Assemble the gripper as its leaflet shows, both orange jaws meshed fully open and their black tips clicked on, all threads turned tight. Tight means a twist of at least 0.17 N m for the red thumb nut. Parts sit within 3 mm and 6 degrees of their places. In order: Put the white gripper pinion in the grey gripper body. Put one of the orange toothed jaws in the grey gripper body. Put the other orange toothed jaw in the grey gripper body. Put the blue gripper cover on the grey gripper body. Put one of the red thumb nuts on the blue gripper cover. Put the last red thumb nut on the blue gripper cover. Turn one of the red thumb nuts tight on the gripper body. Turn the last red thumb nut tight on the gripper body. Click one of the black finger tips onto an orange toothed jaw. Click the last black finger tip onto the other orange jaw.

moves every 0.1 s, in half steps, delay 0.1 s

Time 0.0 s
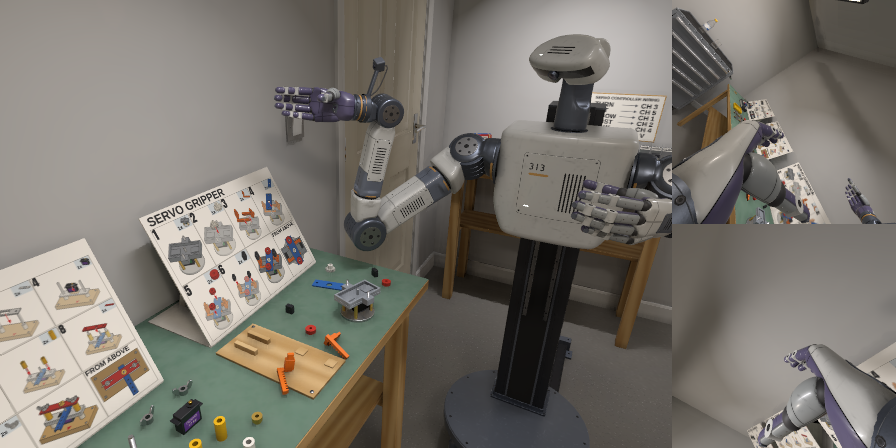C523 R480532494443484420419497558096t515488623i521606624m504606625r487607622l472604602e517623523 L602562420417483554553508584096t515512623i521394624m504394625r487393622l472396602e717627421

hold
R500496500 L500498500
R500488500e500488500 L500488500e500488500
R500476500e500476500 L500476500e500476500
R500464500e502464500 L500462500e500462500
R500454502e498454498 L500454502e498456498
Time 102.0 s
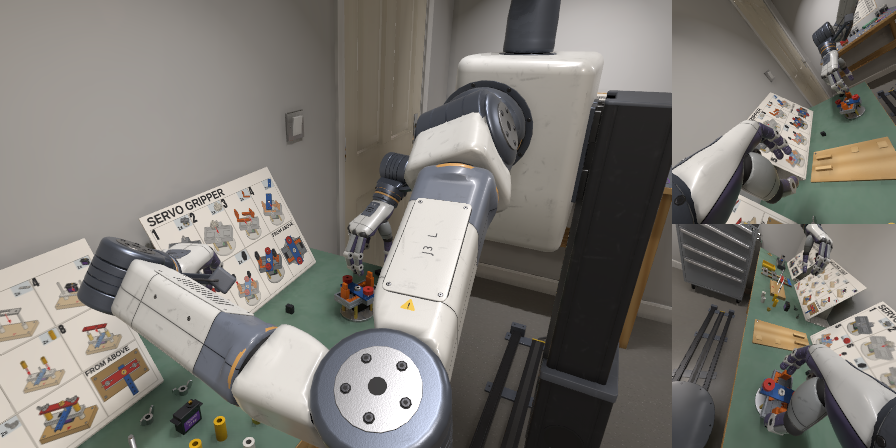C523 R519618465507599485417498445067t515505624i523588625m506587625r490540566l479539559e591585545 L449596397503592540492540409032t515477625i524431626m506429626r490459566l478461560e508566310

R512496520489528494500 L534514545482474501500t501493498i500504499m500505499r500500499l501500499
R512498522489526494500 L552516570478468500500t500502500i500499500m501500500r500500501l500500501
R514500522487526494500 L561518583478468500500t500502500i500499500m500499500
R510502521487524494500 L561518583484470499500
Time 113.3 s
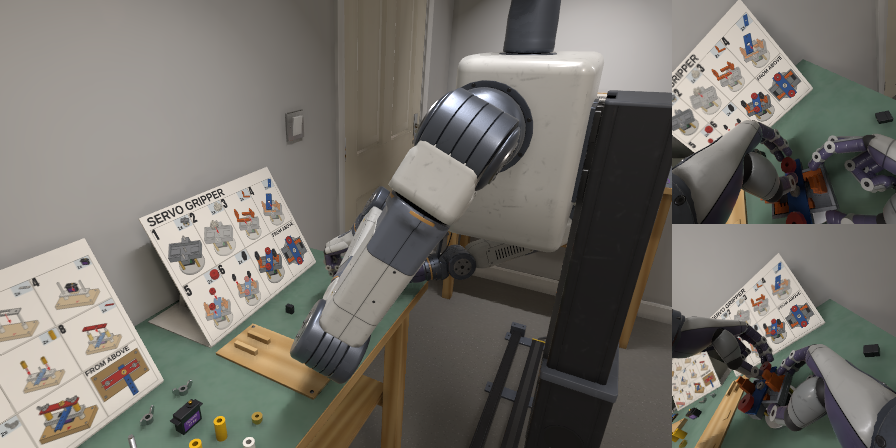C523 R519638473428526436434499575045t516518624i524576625m507581626r490542558l478541553e646600491 L504631472500600500583500444023t516472624i524435625m506435625r490460566l479461560e497606383

L498500500500510500500t500501500i500499500m499500500
Rm500494499 L498500500500542500500t500495499i499501500m500502500r500500499l500499499e459474472
Rr500499500l500499501 L500502500498582500500t501489497i499504499m500504498r500500497l501500497
Rt502506500 L498502498500608500500t501487496i499505498m500505497l501500497
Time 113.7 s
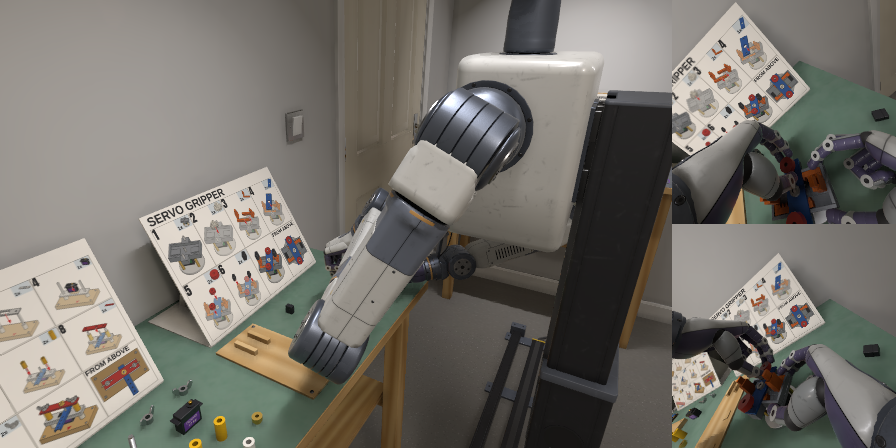C523 R519638473428526436434499575045t516518624i524576625m507581626r490543558l479542552e646600491 L504631473500600500576500435020t516471624i524436625m506437625r490460566l479461560e494605381

Rm500494499r500499501 L500500498500616498500i499505498m500504498r500500497l501500497e408416446
Ri499500500 L500500500502618498500t500488497i499507499m500506499r500500497l501500497
Rt501505499m500495499 L500500500502618498500i499507499m500506499r500500497
Rt501504499i499501500m500496499r500500501l501500501 L500500500502614498500r500500497l500500498
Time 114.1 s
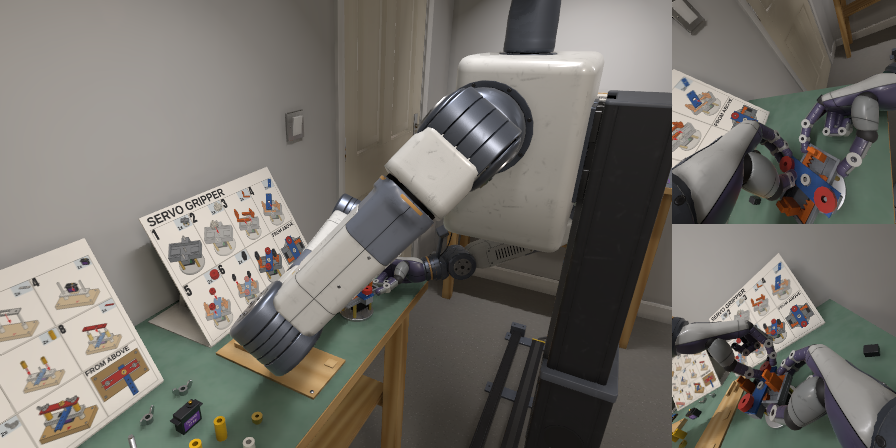C523 R519637473427526436434499575045t516518625i524576625m507581626r490542558l478541553e646600491 L504631472499600499512499401017t516469623i523437625m506437624r490460562l479461556e477590372

L498500500500608498500
Rr500500502l500500502 L498500502500602498500t500487496r500499497l500500498
Rt501508499i498499500m500492499r500500501l500500501 L498500502500602498500
Rt501510499i498498500m500491498r500500499l500500499 L500500500500604498500
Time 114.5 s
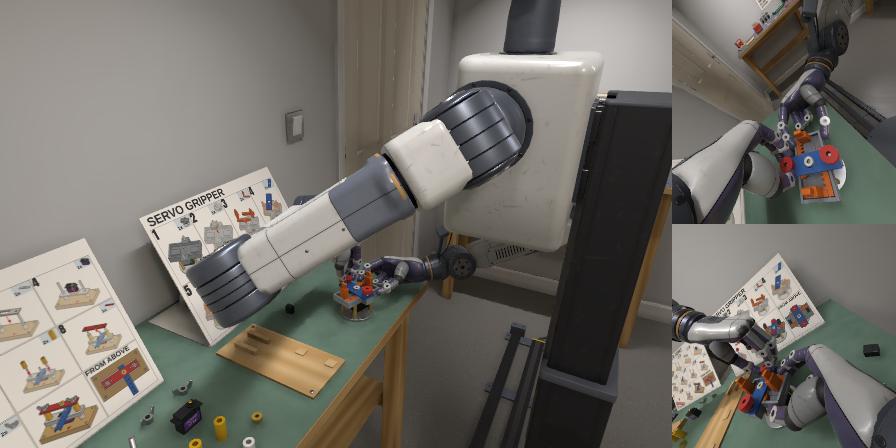C523 R519638473428526436434499575046t516517624i525576625m507581625r490542560l479541554e646600491 L504631472499600500442499419017t516469624i523437625m506438625r491460559l479461554e465574377

Rr500501497l500501498 L500500500500610498500r499499499l500499499
Rt502509499m500494499 L500500502500616498500
Rt502507499i498500500m500495499r500501498l500501498 L500500502498618498500t499490497i500505498m500504498r499499499e508482610
Rt502506499l501500499 L502500502498618498500t499488497i500506498m499505498r500499499l500499499
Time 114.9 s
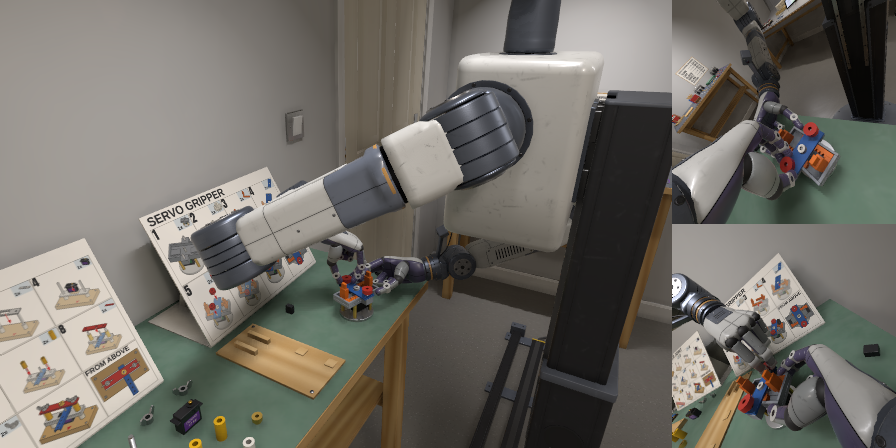C523 R519638473428526436434499575045t516518624i524575625m507580625r490542558l478541553e646600491 L504631472499600501402499479017t516469624i523437625m506438625r490459557l479460552e463571392

Rt501505499i499501500r500500501l501499500 L502500500498616500500
Rm500495499r500499502l501499502 L502500500498618500500r500498499l500499499e524466606
Rt502506500m500493499 L500498500498618500500m500504498
Rt502508500i498500500l500500501 L500498502498608500500t500492498i499504499m500503499r500499500
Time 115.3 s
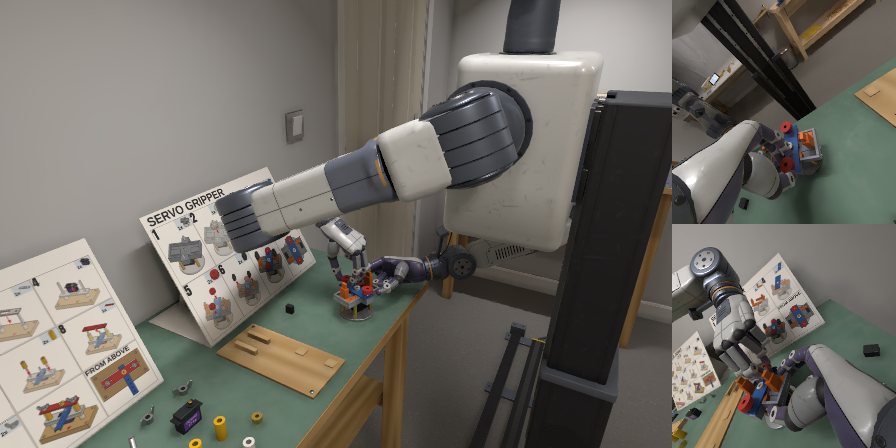C523 R519638473428526436434499575046t516517624i525575625m507580625r490542558l479541553e646600491 L504631472500600501416500554016t516469624i524438625m505439625r490458556l478459551e467566413

Rt502509499i498499500r500500499l500500499 L502498502498568500500t500498500i500501500m500501500r500501500e518482550
Rt501508499m500495499l500501499 L502496500500526502500t500502500i500498500m500499500
Rt501506499i498500500 L500490498500490502500t499504500i500496500m500496500r500501500
Rt501505499i499501500m500496499 L498486498500460500500m500496500
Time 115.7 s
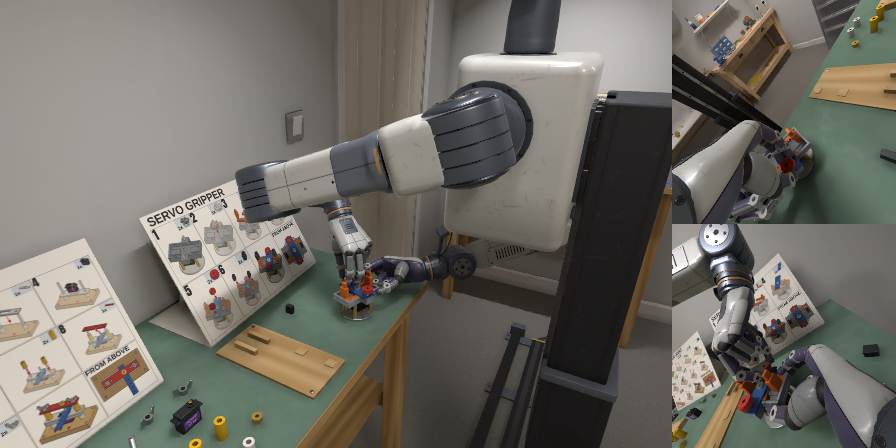C523 R519638473428526436434499575045t516518625i524575625m507580626r490542558l479541553e646600491 L504631473500600500452500588018t516471625i524437625m505438625r490458556l478459551e470562424

Rt501504499r500500501l500499501 L498492500500428500500
Rr500500502l500499502 L498498500500404500500i500499500m500497500r500501502l500501501e474516429
Rt501507500i498499500m500492499 L500500500500392500500i500499500m501498500r500501506l501502505
Rt502509499i498498500m500491498r499500499l501500500 L500500498500390500500r500501505
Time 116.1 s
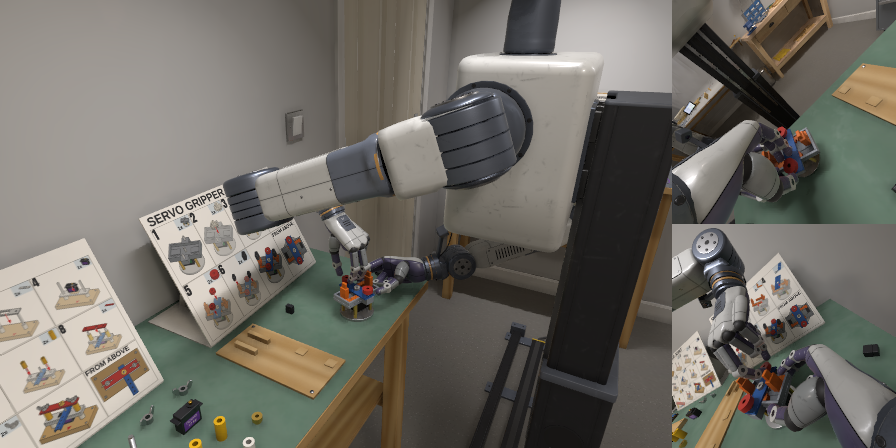C523 R519638473428526436434499575046t516517624i525576625m507581625r490542559l478541554e646600491 L504629473500600500421500561025t516473624i524433625m505434625r490459556l478459551e467564415

Rt502510499r499501497l500501498 L500502498500388500500e477518398
Rt502508499i498499500m500494499 L498502500502390500500m500499500r500500502l500499503
Rt502507499i498500500m500495499 L498500500502388500500r500500502l500500503
Rt502506499i499501500 L500500500502390500500r500500502e490502404
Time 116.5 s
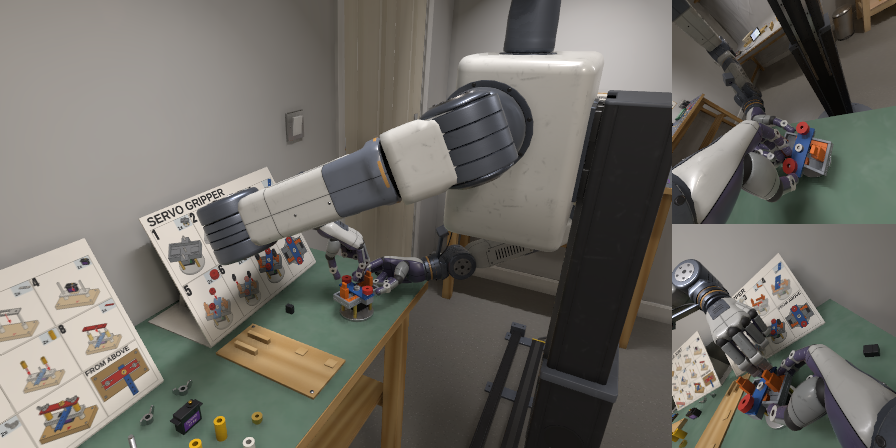C523 R519637473428526436434499575045t516518625i524575625m507580625r490543557l478541552e646600491 L504629472499600499400499491026t516474624i524433625m506433625r490460562l479460556e462567397

Rt501505499m500496499r500499501l501499501 L502500500502392500500r500500502
Rr500499502 L502500500502394500500r500500502l500500501e517534420
Rm500494499l501499502 L504500501502392500500r500500502e552586420
Rt502508499i498499499m500492498l501500500 L502500500502390500500e572606431
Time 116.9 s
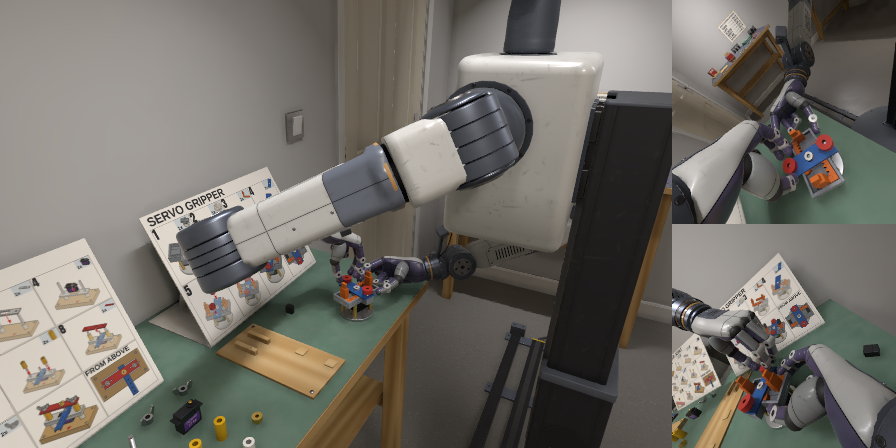C523 R519638473428526436434499575046t516518624i525576625m507581625r490542558l478541553e646600491 L504629472500600499432499427027t516474624i524433625m506432625r490460565l478461559e462569380

Rt502509499i498498499m500491498r500501499l500501499 L498500500502390502500
Ri498498500r500501498l500501498 L498500500502390502500
Rt502510499r500501498 L501500504500388502500
Rt502511498i498498500m500491498r500501498 L500500502500388502500
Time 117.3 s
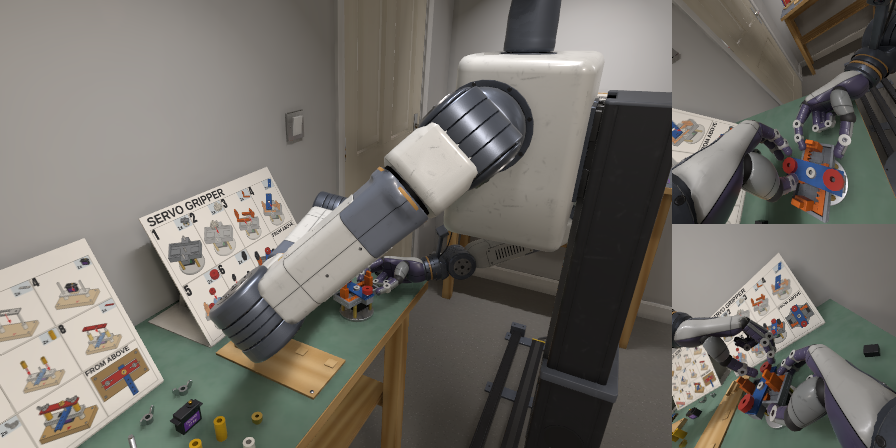C523 R519638473428526436433499575045t516518624i524575625m507580625r490542558l478541553e646600491 L504629472501600499499499400027t516474624i524433625m506432625r490460566l478461559e475587371

Rt502511499l500501499 L500498502501388504500
Rt502509499m500493499 L500500500501398504500
Rt501508499i498499500m500494499 L500498502500434502500
hold
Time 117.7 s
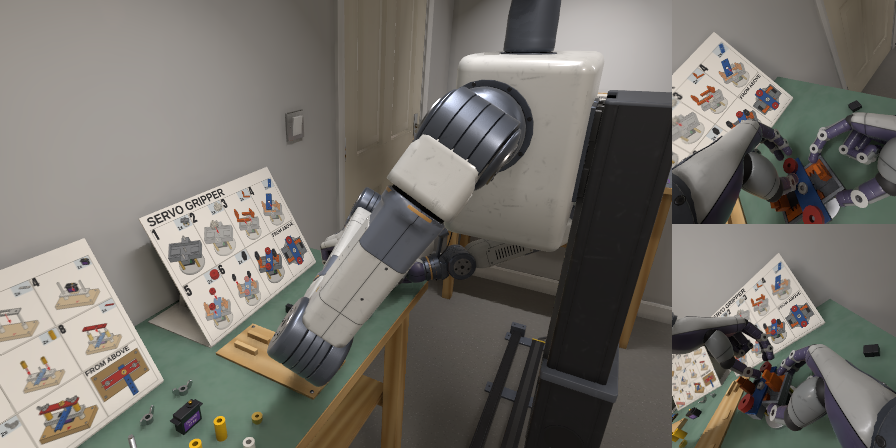C523 R519638473428526436434499575045t516518624i524575625m507580625r490543556l478542551e646600491 L504629472501600501566500425027t516474624i524433625m506432625r490460566l478461559e492603378

Rt501507499i499500500l501499500
Rt501506499m500494499r500499501l501499501
hold
Rr500499501 L502506500498490500500
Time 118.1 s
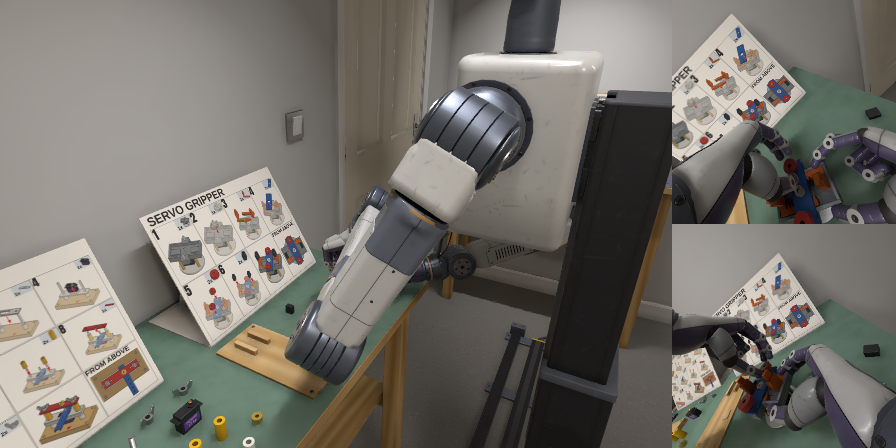C523 R519638473428526436434499575045t516518624i525576625m507581625r490543556l478541551e646600491 L504629472500600501575500434027t516474624i524433625m506432625r490460566l478461559e495605380

Rt502508499i498499500m500492498 L502514500498474500500t499499500i500501500m500501500e519512517
Rt502509499m500491498 L500516500500474500500t499495500i500505500m500504500e519512517
Ri498498500r500501499l500500499 L500510502500488500500
Rm500492499 L500504500500502500500t500496500i500505500m500504500
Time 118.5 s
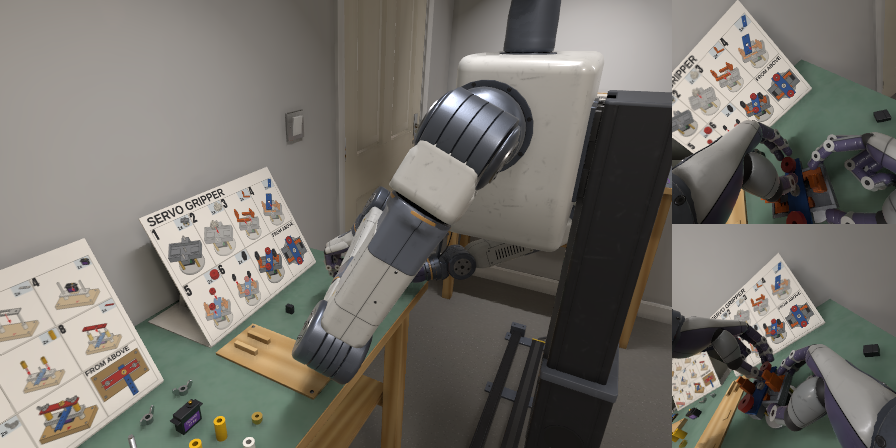C523 R519638473428526436434499575045t516518624i524575625m507580625r490542557l478541552e646600491 L504631472500600500582500443024t515472624i524434625m506433625r490460566l478461559e498606383

Ri498499500m500494499l500501499 L500500500500508500500i499500500m500500499
L498500500500534500500t501494498i499502499m500502499r500500499l501500499
Rt501508499 L498500500500574500500t501490497i499504499m500503499r500500497l501500497
Rt501507499l501500501 L498500500500604500500i499505498m500504499e413434438
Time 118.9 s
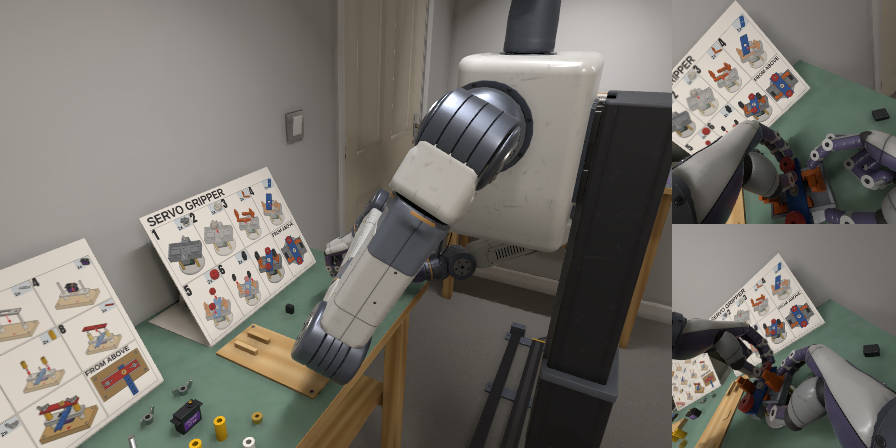C523 R519637473428526436434499575045t516518624i524575625m507581625r490543556l478542551e646600491 L505631472500600500578500437019t515469624i524436625m506435624r490460566l479461559e496606381

Rt501506499m500494499r500500501l501499501 L498500498500616500500t500490497i499505498r500500497
Ri499499500 L498500498500616498500t500489496i499506498m500504498r500500497l500500498
Rr500499501l500499501 L498500500502618498500l500500498
Rt501507499m500492498 L498498502502614498500t499488496i499507498m500506498r500500497l500499498
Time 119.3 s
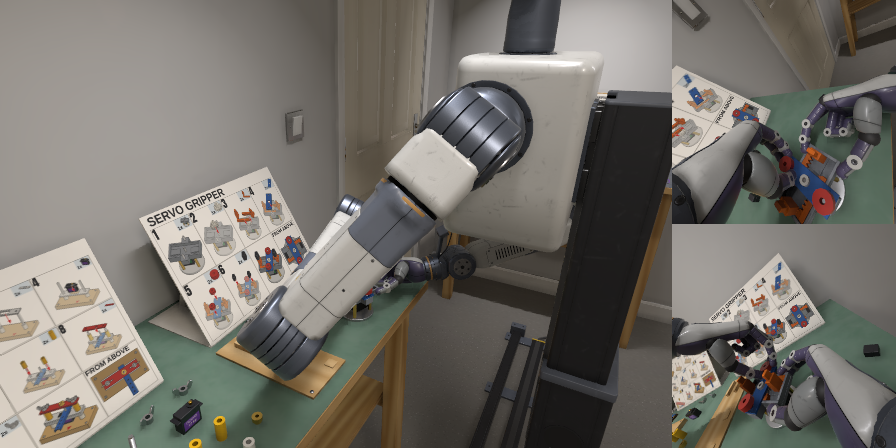C523 R519637473427526436434499575045t516518624i524575625m507581625r490543557l479541552e646600491 L504632472499600499515499401016t516468624i523437625m506436624r490460562l479461556e479592371

Rt501508499i498499500 L498498502502608498500t500488497m500505499r500500497l500499498
Rr500500499l500501500 L498498502502604498500e445424548
Rm500494499 L498498502502602498500r500499498l500499498
L498498502500604498500
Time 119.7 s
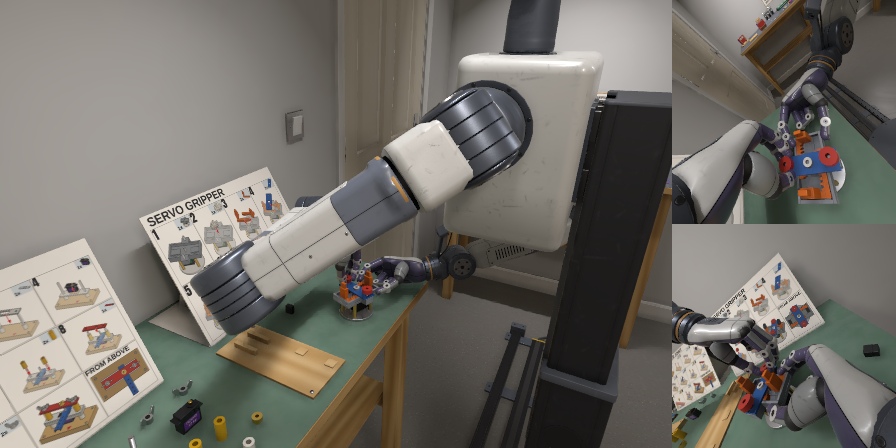C523 R519638473427526436434499575045t516518624i524575625m507580625r490542558l478541552e646600491 L504632472499600499445499417016t515468624i523438625m506437625r490460558l479460553e466576376

L500500502500608498500
L500498502500616498500t500488496i500506499r499499499l500499499
L502498502500620498500
L502498502498620498500
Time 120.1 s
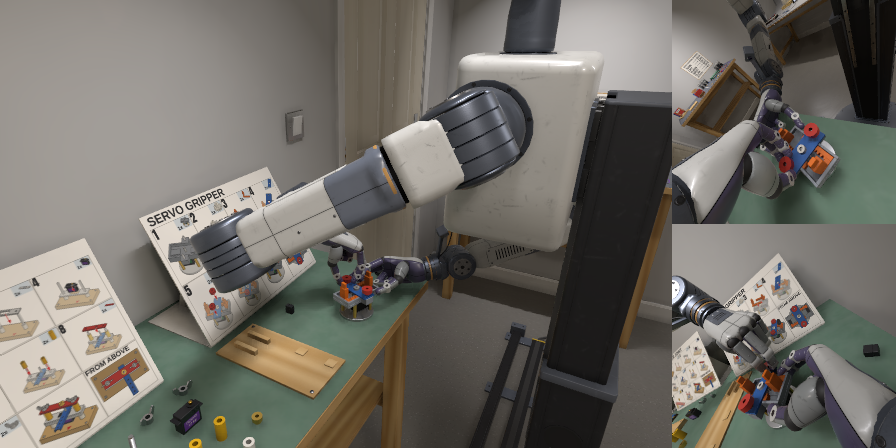C523 R519637473427526436434499575045t516518624i524575625m507581625r490542557l478542552e646600491 L504632472499600501404499474016t515468624i524438625m506437625r490459557l478458552e464571391

L502498502498618498500i499505498r500499499
L502498502498618500500e522468610
L502498500498620500500e523458604
L502498500498612500500t500490497i499503499m500503498
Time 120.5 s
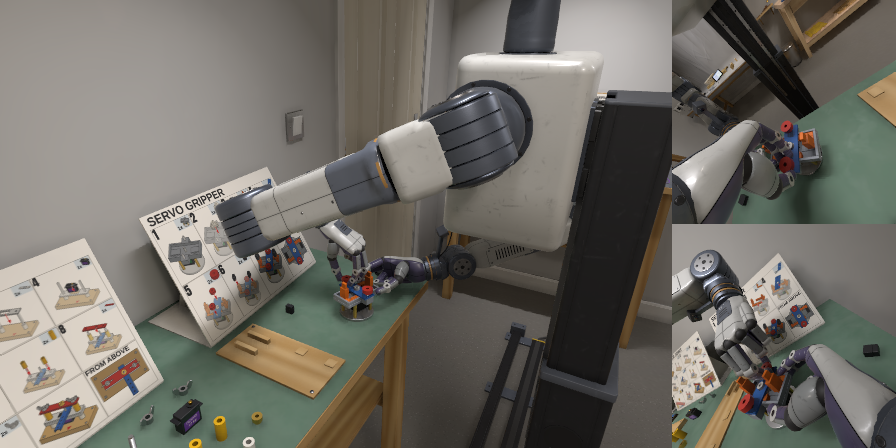C523 R519637473427526436434499575045t516518624i524575625m507580625r490542557l478542552e646600491 L504632472500600501414500551016t515469624i524439625m506437625r490458556l478458551e467568412

L502498500498578500500t500497499i500501500m500501500
L502496500t500501500i500499500m500499500
L502490500500496500500t500503500i500497500m500497500
L500486500500468500500t500503500i500496500m500496500
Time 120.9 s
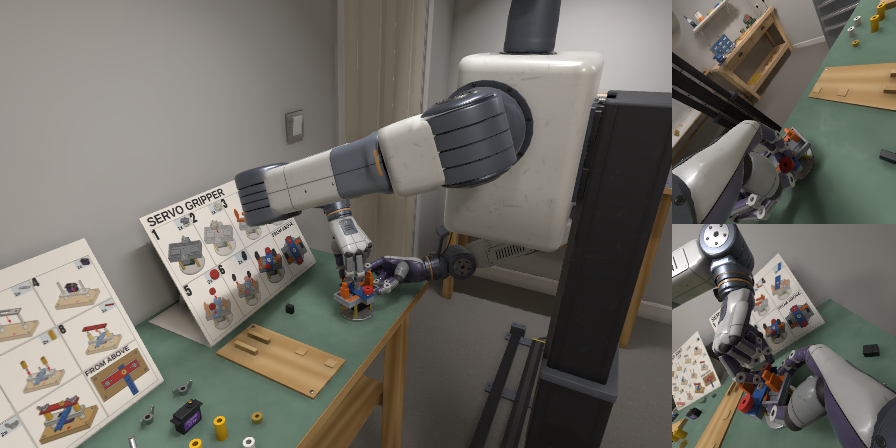C523 R519637473428526436433499575045t516518624i524575625m507581625r490542557l478542552e646600491 L504631472500600500452500588018t515470624i524438625m506437625r490458556l478458551e471563423

L500490500500436500500i500497500m500498500e479504459
L498496500500408500500t500501500i500498500m500499500r500501501l500500501e473512436
L498500500500394500500t500501500m500499500r500501504l501502503
L498500498500388498500i500499500l501503504
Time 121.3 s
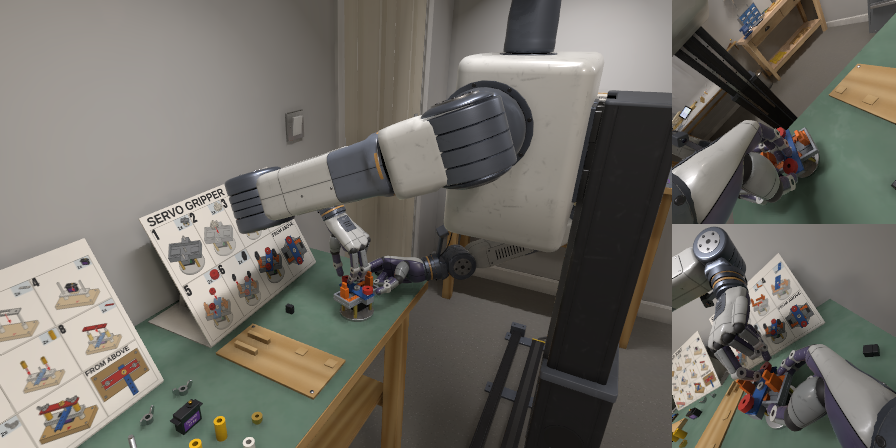C523 R519637473428526436433499575045t516518624i524575625m507581625r490542557l478542552e646600491 L504629473499600500423499564025t515473624i524434625m506433625r490458556l478458551e467564416

L500500498500390500500i500499500r500501507l500501504e477518398
L500500500500390500500l500501502
L500500500502390500500r500501505l500500502
L498500500502388500500r500500502e489504400
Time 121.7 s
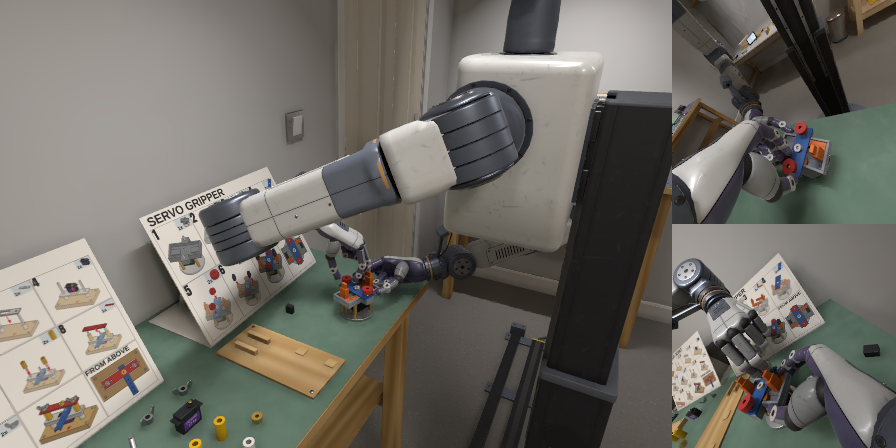C523 R519637473428526436434499575045t516518624i524575625m507581625r490542557l478542552e646600491 L504629472499600499400499495026t515474624i524433625m506432625r490460563l478460556e463568398

L498500500502390500500r500500502l500500502
L502500500502394500500r500500501e513526419
L504500501502396500500l500500502e547578419
Rt502507499 L502500500502392500500e571604429
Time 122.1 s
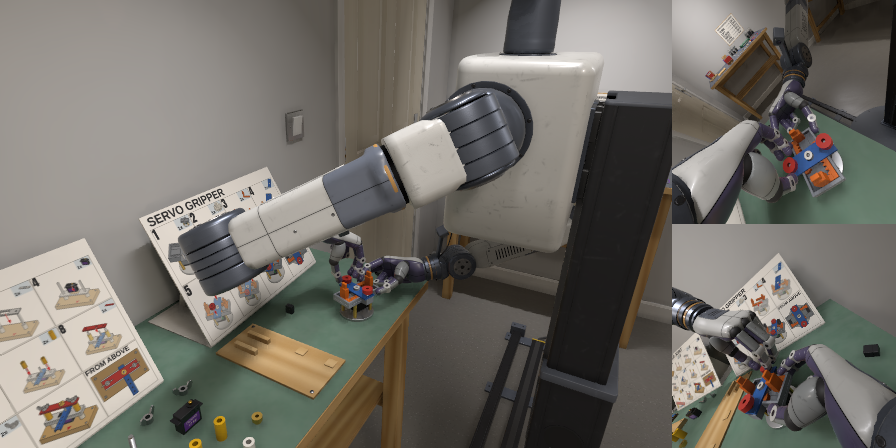C523 R519637473428526436434499575045t516518624i524575625m507581625r490542557l478542552e646600491 L504629472500600499430499429026t515474624i524433625m506432625r490460566l478460558e462570380

L498502500502388502500l501500501
L498500500500388502500
L499500504500388502500
L498500502500388502500
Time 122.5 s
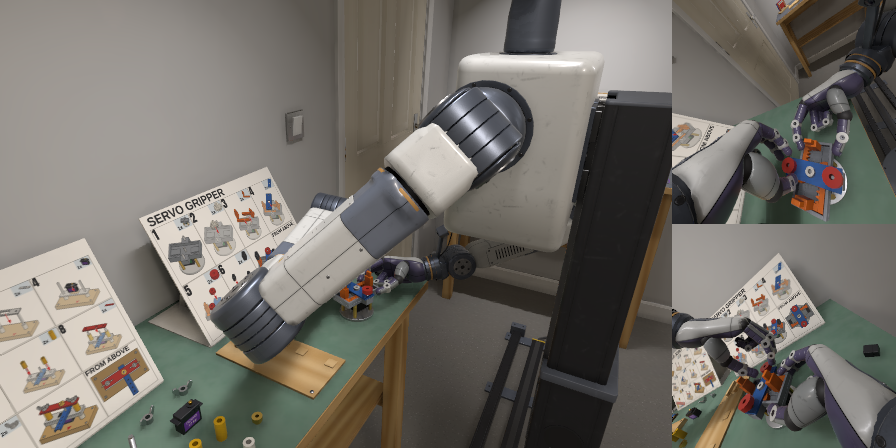C523 R519637473428526436434499575045t516518624i524575625m507581625r490542557l478542552e646600491 L505630472501600499495499400026t515474624i524433625m506432625r490460566l479460559e475588370

L500500502501388504500
Rt502508499m500492499 L500498500501392504500
L500498502500426502500
L500500500498466502500
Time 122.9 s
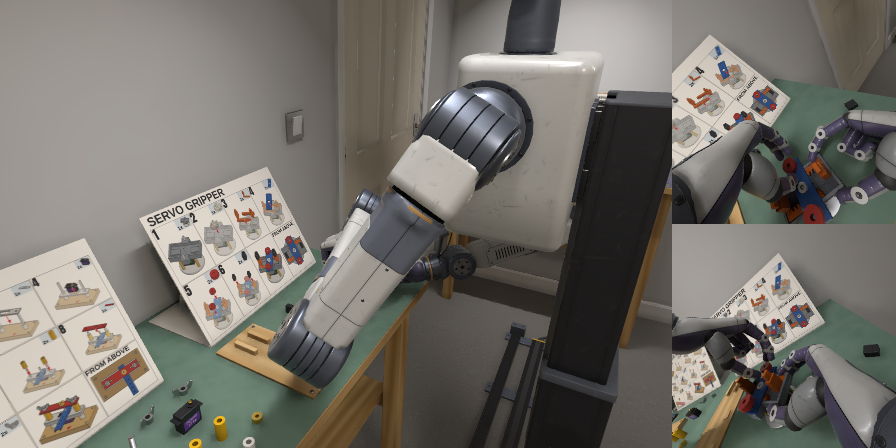C523 R519637473428526436434499575045t516518624i524575625m507581625r490542557l478542552e646600491 L504629472501600500564500423026t515474624i524433625m506432625r490460566l479460559e492603377

Rm500494499 L498500500498492502500
Rt502507500
Ri499500500
Rr500500501l501499500 L500504500498492500500
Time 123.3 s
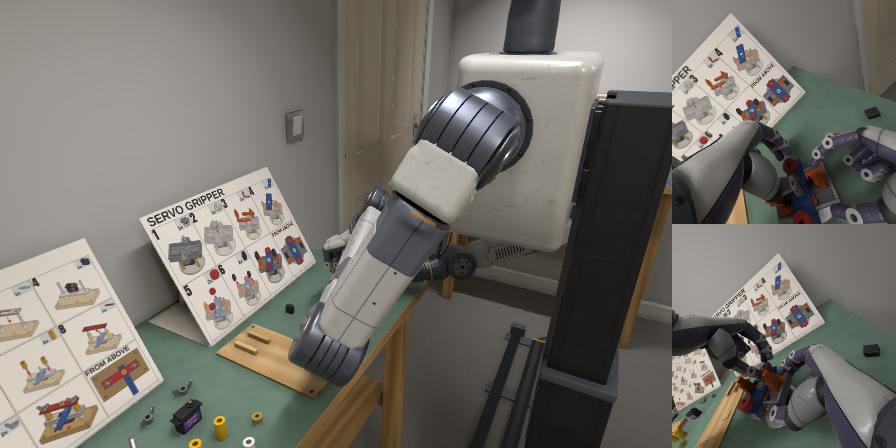C523 R519637473428526436434499575045t516518624i524575625m507581625r490542557l478542552e646600491 L504629472500600500575500434026t515474624i524433625m506432625r490460566l479460559e496606380

Rt501506499m499495499l501499501 L498512500498478500500
Rt500504499i499501500m499496499r500500502 L498516500500474500500t500496500i500504500m500504500
Rt500503499r500499502l500499502
Rr500499503 L500504500500500502500t500496500
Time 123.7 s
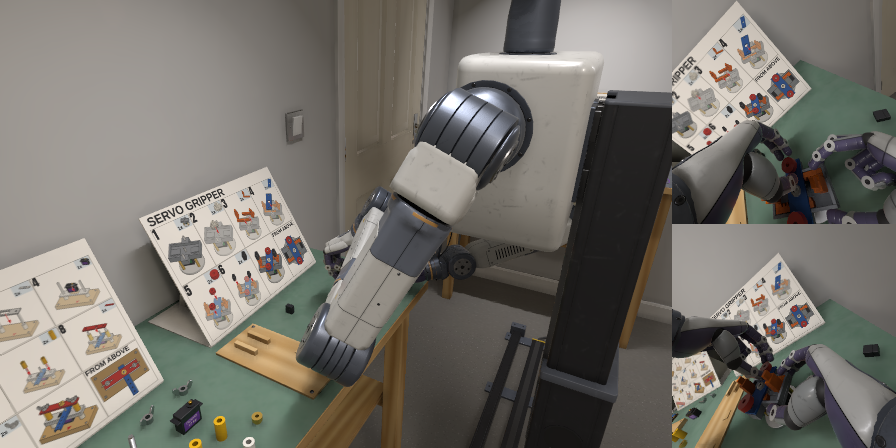C523 R519638473428526436434499575045t516518625i525576625m506581625r490542558l479541553e646600491 L504631472501600500582500442025t515473624i524434625m506433625r490460566l479460559e499607382

Rt501507499i498499500m500492499r500500502 L500500500500506500500t500499500i500499500m500499500
Rt501510499i498498500m500491499r500501499l501501499 L500500500500526500500t500495499i499501500m500501500r500500499l500500499e471484483
Rt501511498m500491498r500501497l501501498 L498500500500566500500t501490497i499504499m500504499r500500497l500500497
Rt501510499m500493499 L498502500500600500500t501487496i499506498m500506498
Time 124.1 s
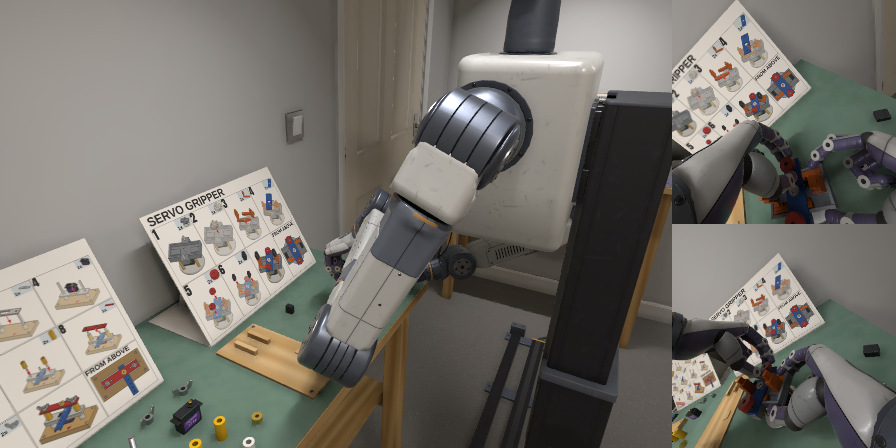C523 R519637473428526436434499575045t516518624i524575625m506580626r490542560l478540554e646600491 L504631472500600500579500439020t515470624i524435625m506435625r490460566l479460559e498607381

Rt501508499m500494499r499501497l500501498 L498500498500616498500r500500497l501500498
Rt500506500i499499500 L500500500500618498500i499506498m500505498r500500497l501499498
Rt500505500i499500500m500495499r499500500 L500500502500618498500i499506499r500500497l501499498e408406481
Ri499501500r500499501l500499501 L500500502502616498500t499489497r500500497l500500498
